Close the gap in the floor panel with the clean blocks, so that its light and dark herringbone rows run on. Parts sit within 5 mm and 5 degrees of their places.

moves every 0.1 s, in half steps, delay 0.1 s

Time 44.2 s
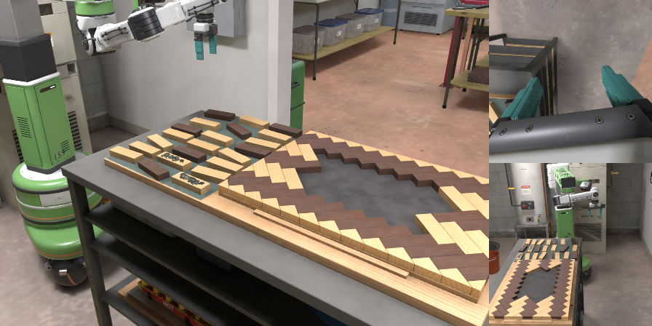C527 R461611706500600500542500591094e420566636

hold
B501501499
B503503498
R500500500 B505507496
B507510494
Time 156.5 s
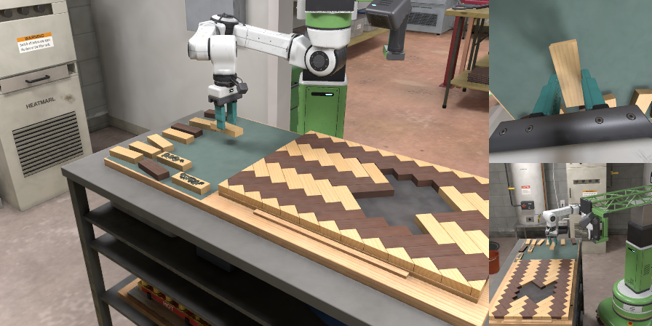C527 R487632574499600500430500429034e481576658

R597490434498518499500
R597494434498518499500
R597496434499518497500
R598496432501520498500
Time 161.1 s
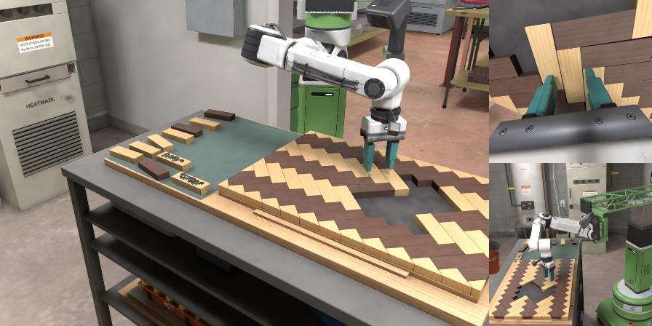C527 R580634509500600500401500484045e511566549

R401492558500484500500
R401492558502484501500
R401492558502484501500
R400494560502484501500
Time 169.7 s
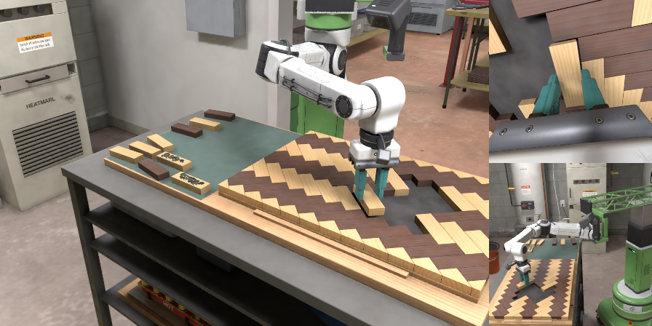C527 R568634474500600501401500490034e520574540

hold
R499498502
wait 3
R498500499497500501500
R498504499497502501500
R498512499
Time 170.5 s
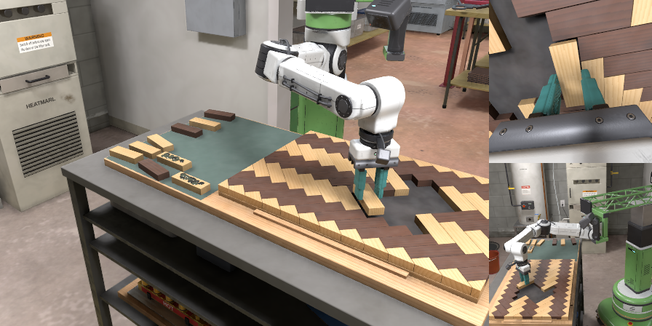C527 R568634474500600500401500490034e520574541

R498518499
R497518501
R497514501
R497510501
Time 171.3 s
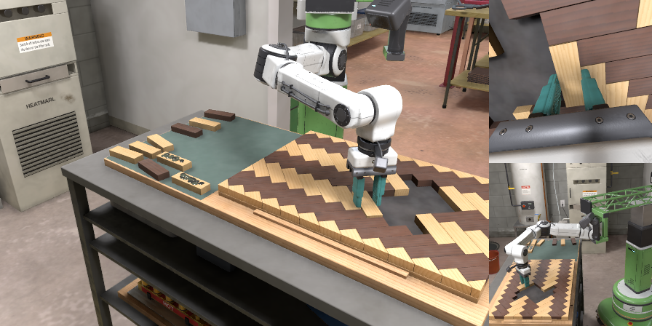C527 R567639473500600499400500490034e519576540

hold
hold
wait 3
R490488506
R475476512500496500500
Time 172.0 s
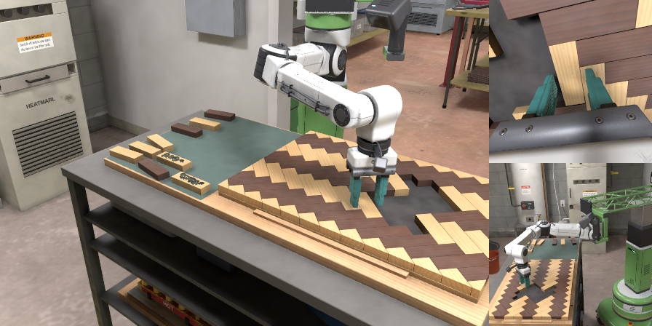C527 R567639473500600499400500490046e519576540

R452472522500494500500
R431478531500490500500
R410484540500488500500
R400488546500486500500
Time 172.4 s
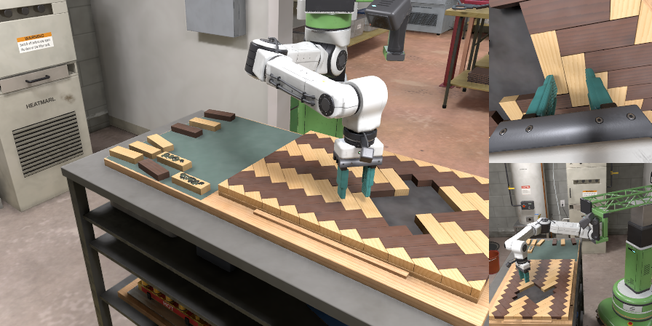C527 R558634477500600499401500486046e511573546

R396490546500486500500
R396492546500486500500
R395494548502486501500
R395494548502486501500
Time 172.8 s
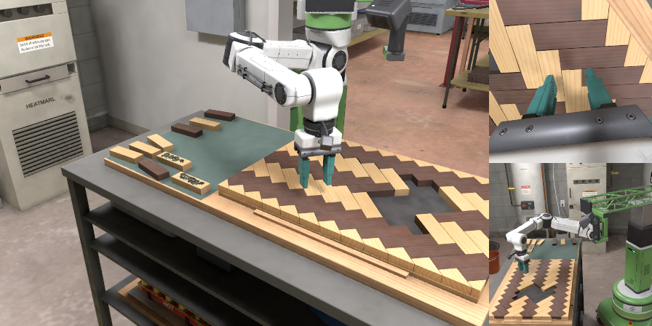C527 R537632487500600499403500476046e497572559

R396494546500486500500
R396494546500486500500
R395496548502486501500
R395498548502486501500
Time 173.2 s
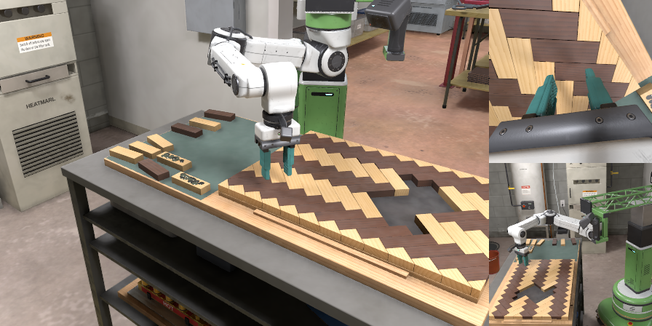C527 R515631496500600499406499466046e486572574

R396500546500486500500
R398500547500488500500
R398502547500488500500
R396502546502486501500
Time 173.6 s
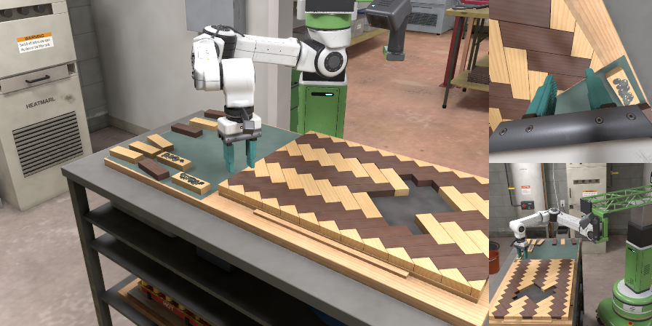C527 R493631506500600499410499457046e479573588

R396504546502486501500
R396504546500486500500
R395506548500486500500
R395506548500486500500
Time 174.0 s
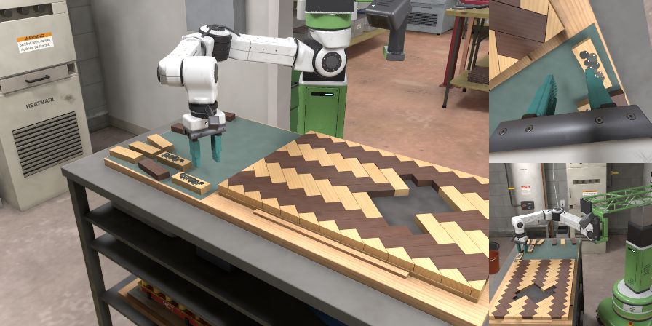C527 R471632515500600500414500448046e476575598

R397508549502486501500
R398508547502486501500
R408512541500486500500
R418514535499488502500
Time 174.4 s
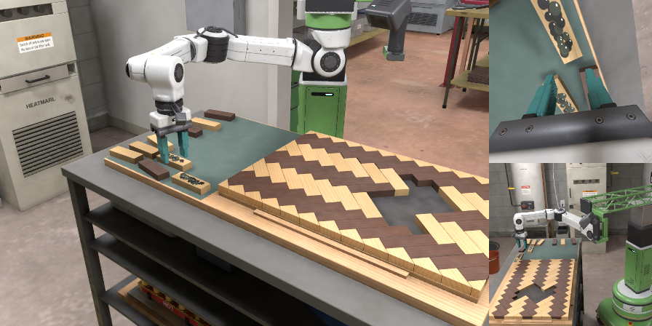C527 R449633525500600500420500440046e474577604

R440516527499492502500
R461514518
R482510508502498501500
hold
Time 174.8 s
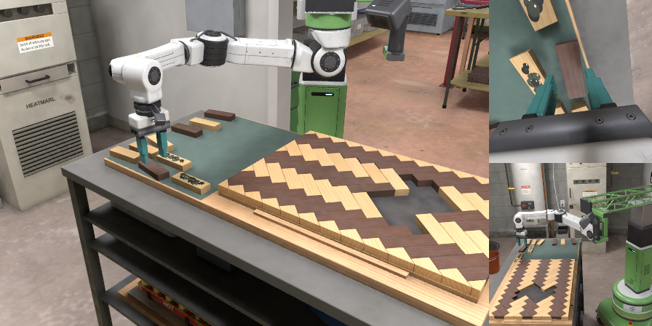C527 R436637531500600500424500435046e473580604

R500500500
hold
hold
R501514498498500499500
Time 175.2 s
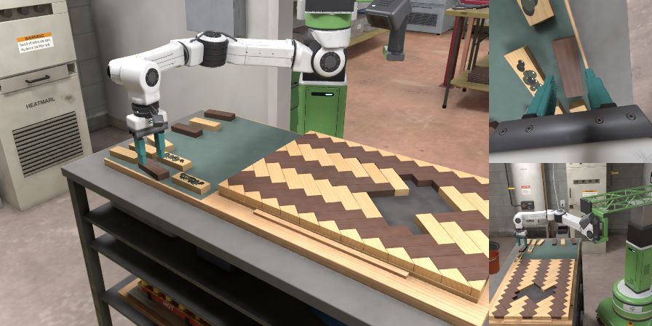C527 R435637531500600501424500435046e474580604

R502528496
R502532496
R503520499
R500510500499500502500
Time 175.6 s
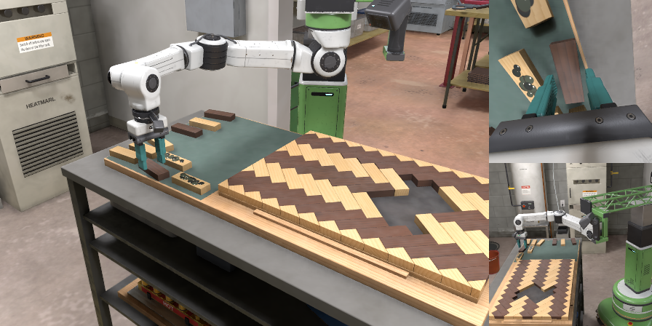C527 R435642531500600500424500435046e473583604

hold
hold
R502498501500500500480
R502500501
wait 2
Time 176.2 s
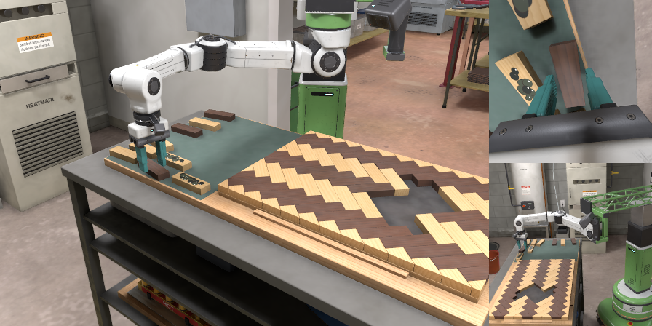C527 R436643531500600499424499435046e473584605

hold
hold
hold
hold
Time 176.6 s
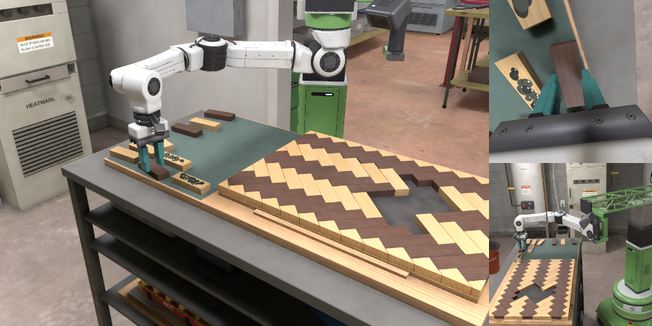C527 R435643531500600499424499435034e473584605

R500498500500500500491
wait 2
R503482499
R508464498
R524450493500496500500
R543448487500492500500
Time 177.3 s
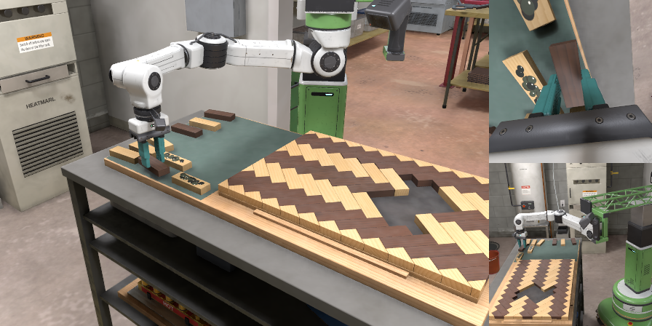C527 R437639530500600499424499435034e473582605

R569456478500486500500
R588468472500484500500
R601482468501482498500
R604488467501480498500
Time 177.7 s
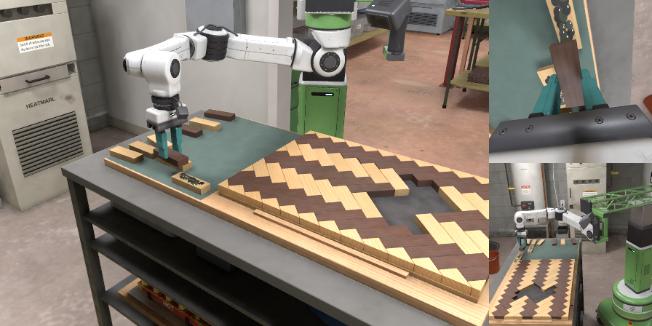C527 R452631526499600499431499427034e474576606

R608494465501480498500
R608496465500480500500
R607498466500480500500
R607496466500480500500
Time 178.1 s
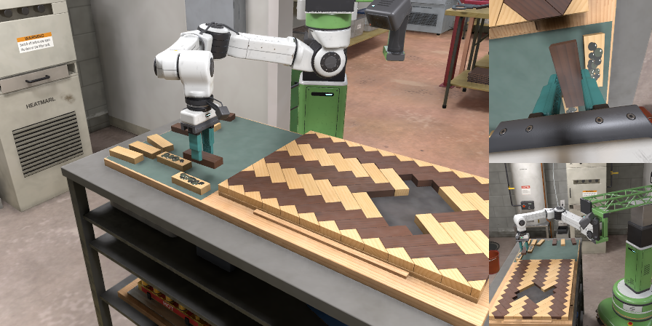C527 R474630519499600500442499418034e475574602

R607496466499480497500e509502457
R607496466499480497500e511504454
R607498466500480500500
R609498466500480500500
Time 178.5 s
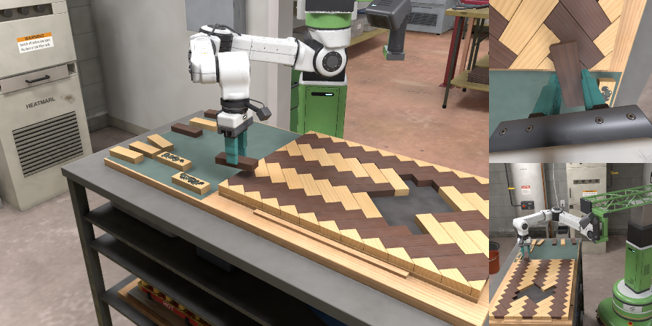C527 R496629512500600500455500411034e477573594

R608498465500480500500
R607500466500480500500
R607500466500480500500
R607500466500480500500
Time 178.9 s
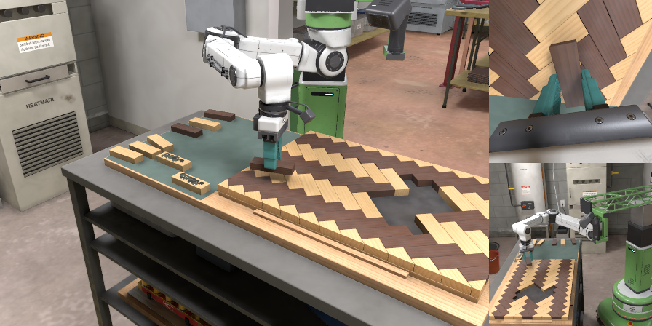C527 R519629505499600500468500405034e482572581

R607502466500480500500
R607502466500480500500
R607502466501480498500
R607502466501480498500
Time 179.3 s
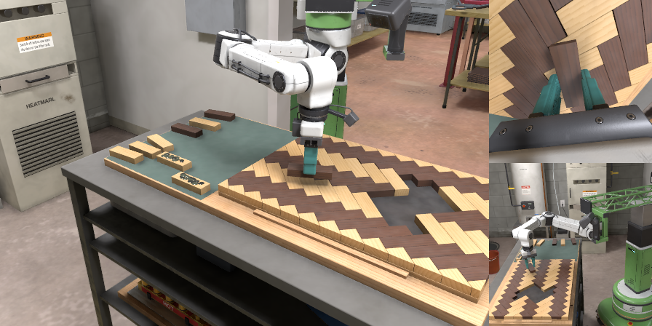C527 R541630498499600500482500402034e491572566

R607504466498480499500
R607502466498480499500
R607502466500480500500
R604504467500480500500
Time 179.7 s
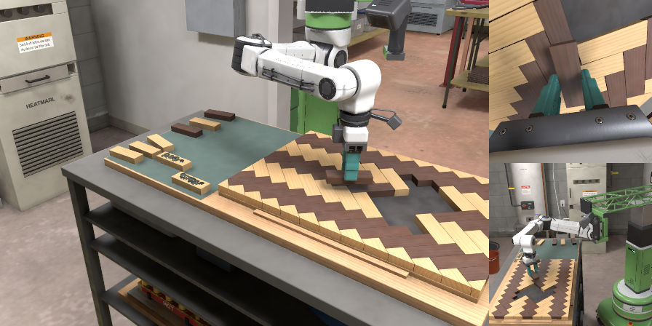C527 R563630491500600500497500400034e504573552

R593508471500482500500
R577512475498486499500
R554516484498490499500
R532516490
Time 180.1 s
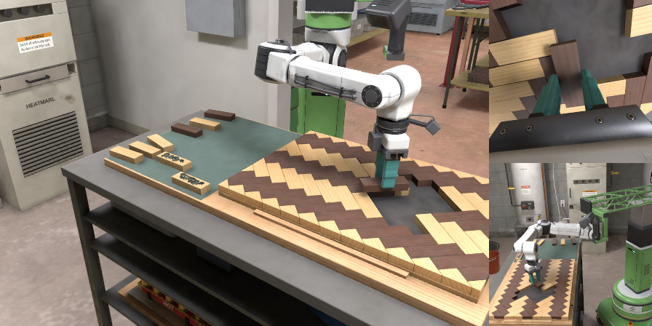C527 R581632485500600500508500400034e519575541

R515508497500498500500
R504502500
hold
hold
hold
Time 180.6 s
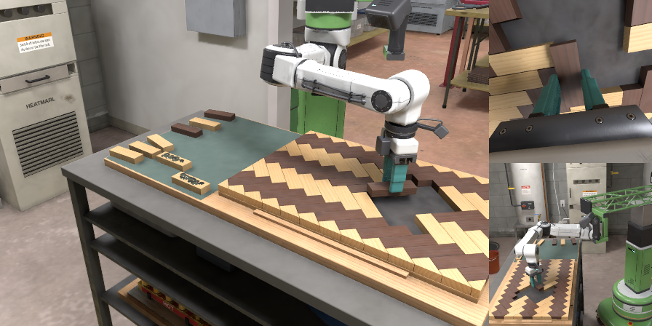C527 R584634485500600500510500401034e522576539

R501502498
R501506498499500497500
R501512498
R500514500
R499516502
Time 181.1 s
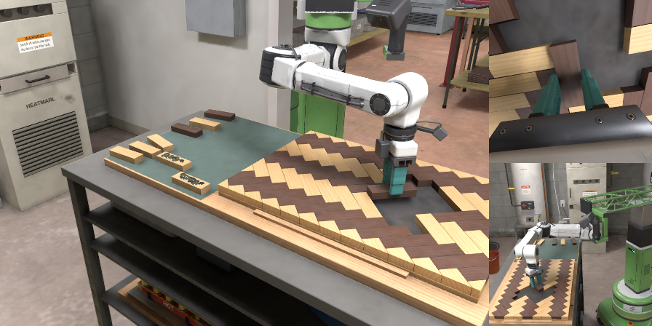C527 R585636484501600500510500401034e522577539

R495514504
R496508503
R499504502500500500512
hold
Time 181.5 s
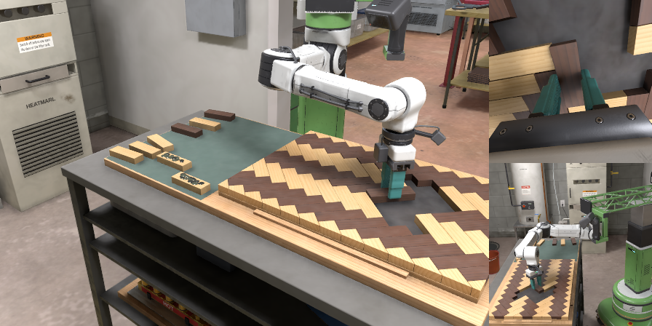C527 R584639484501600500510499401034e521578539

hold
R499500502
hold
hold
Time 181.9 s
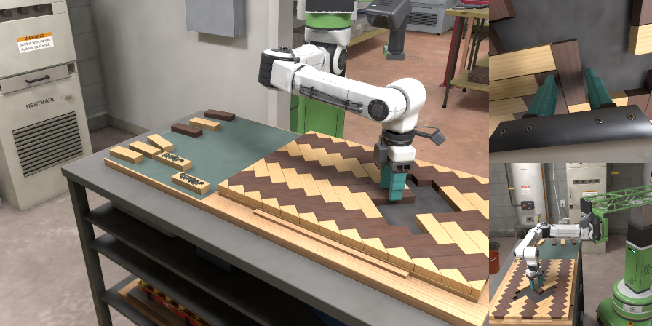C527 R584639485501600500510500401046e521579539

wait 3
R494488508500502500500
R483476518500504500500
R464474537500506500500
R448480554502508501500
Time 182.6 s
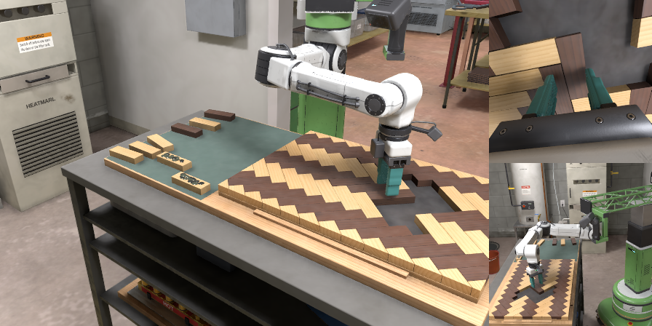C527 R582636487501600500508500400046e519577540

R435484570502510501500
R430488580500512500500
R425492585500512500500
R424492582500512500500
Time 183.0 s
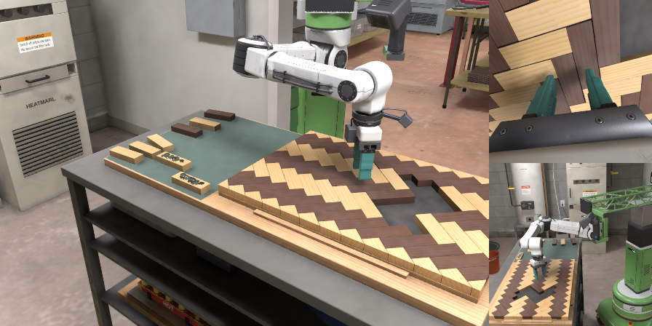C527 R568633502501600499501499400046e505574551

R424492582502512501500
R424494582502512501500
R424494582502512501500
R424494582501512498500
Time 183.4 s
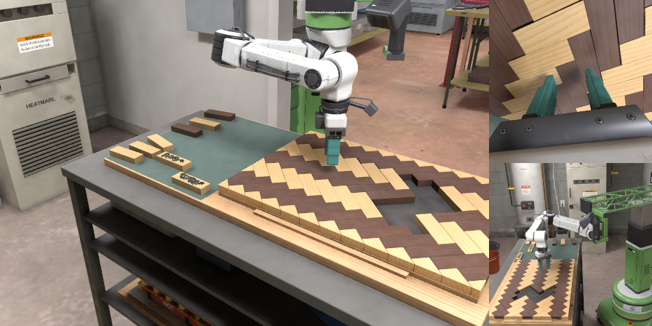C527 R552632519500600499492499400046e490572569

R426496583501512498500
R426496583502512501500
R426496583502512501500
R424496582502514501500
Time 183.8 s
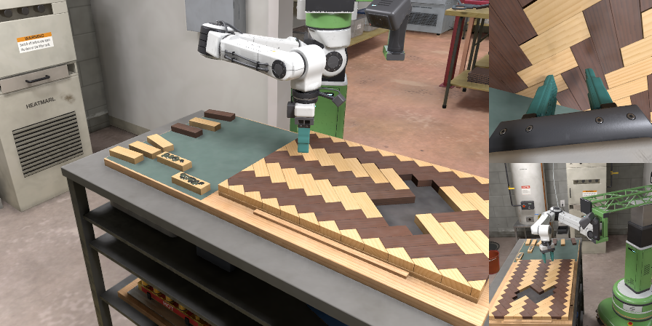C527 R536631536500600500484500401046e478571591

R424500582502514501500
R424500582502512501500
R424500582500512500500
R424500582500512500500
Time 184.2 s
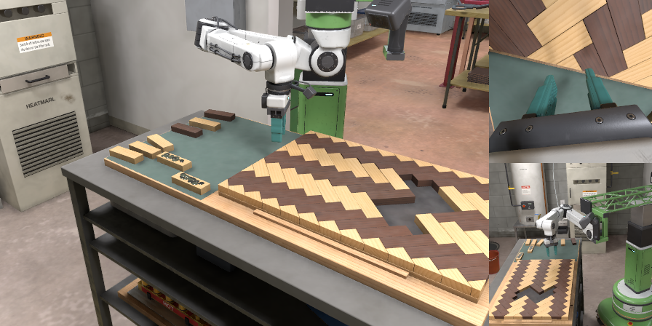C527 R520631553500600500474500403046e473572617

R426502583502512501500
R426502583502512501500
R424502582500512500500
R424502582500512500500
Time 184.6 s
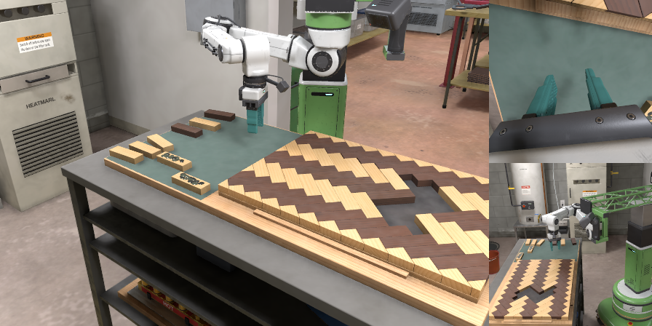C527 R505631570500600500466500406046e476576644

R424504582502512501500
R424506582502512501500
R424506582502512501500
R426506583502512501500
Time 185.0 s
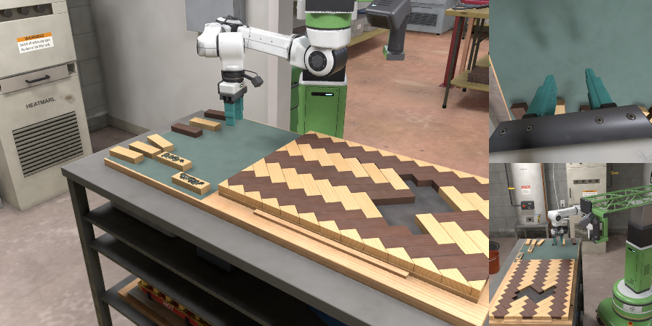C527 R489632587500600500458500409046e485580667

R426506583500514500500
R427506581499514502500
R431510574501512503500
R441514564502508501500
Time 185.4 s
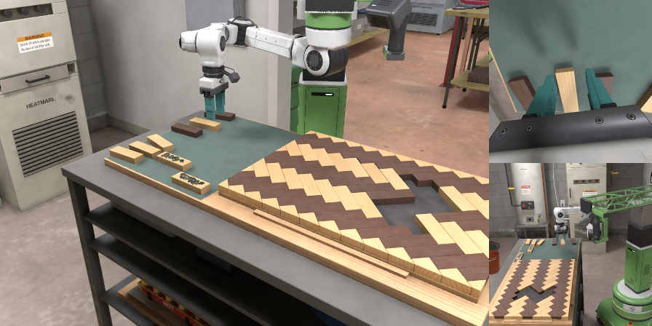C527 R473634604500600500450500414046e495583681

R457516547500506500500
R472514531500504500500
R486508513
hold
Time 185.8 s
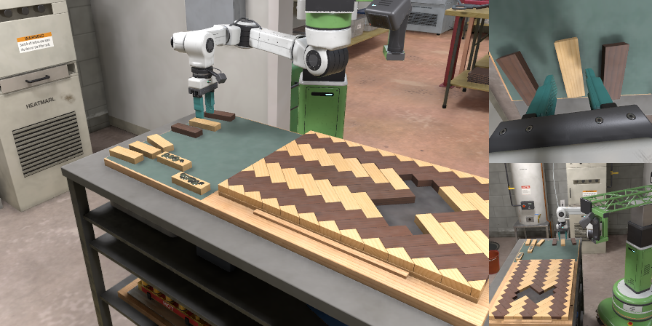C527 R465637612500600500446500416046e500586687

R500500500
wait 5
R501500498
hold
hold
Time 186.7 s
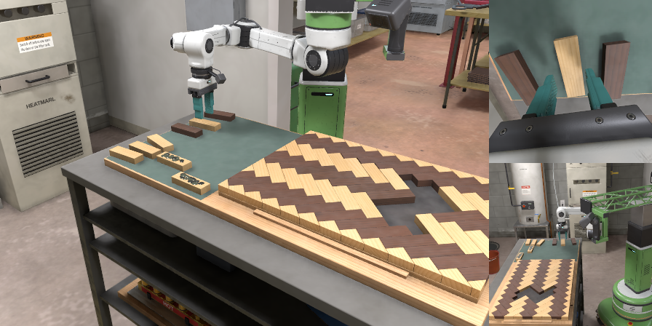C527 R465637612500600500446500416046e500586687

hold
R501514498500502500500
R500528496
R500530496
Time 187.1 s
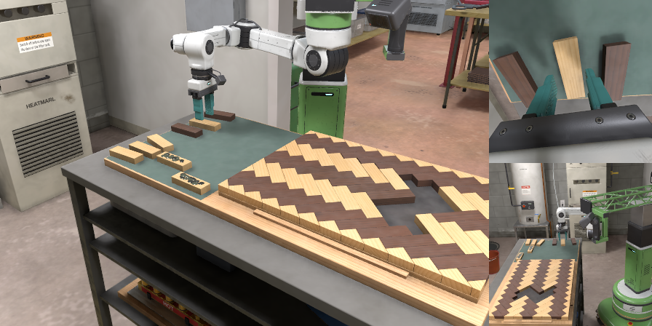C527 R465639612500600500446500416046e499586687

R501522498
hold
hold
R499500502
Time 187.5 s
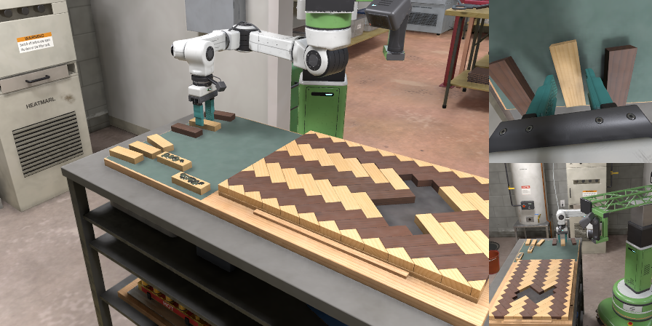C527 R465643611500600500446500416046e499589686

R499500502499500502480
R500500500
R500500500500500500500
hold
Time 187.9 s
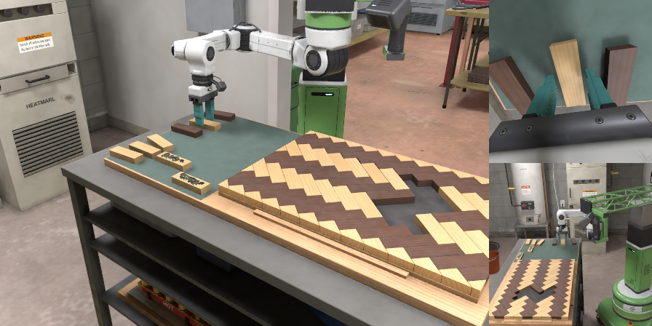C527 R465643612499600500446499416046e499589687

R500500500
hold
hold
hold
